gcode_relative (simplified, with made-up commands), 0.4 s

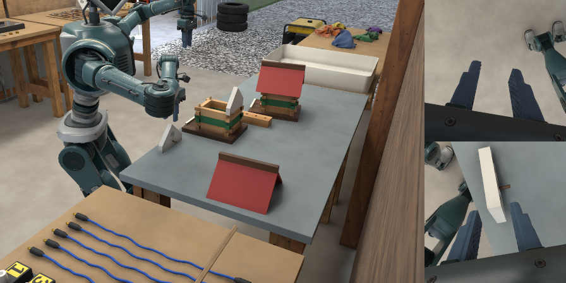R 305 -125 127, 1 0 -100, 84 -54 1, 35. L 368 376 282, -1 0 -100, -50 -87 0, 35. Base. Camera 364 -1481 736, 7 88 -47, 100 -6 4

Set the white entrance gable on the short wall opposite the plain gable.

T1 G91 G1 X0.0 Y1.3 Z-36.0 A0.2 B0.1 C0.0 S35.1
